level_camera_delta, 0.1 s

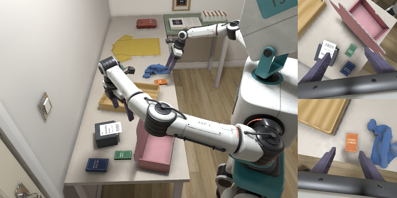R 105 853 1275, -34 94 -2, -6 0 100, 69. L -138 704 715, 9 99 8, 67 0 -74, 101. Base. Camera 988, -2 66 75, 100 3 0

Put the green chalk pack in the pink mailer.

R485535512500496506500 L482532491502481499500 B500500500
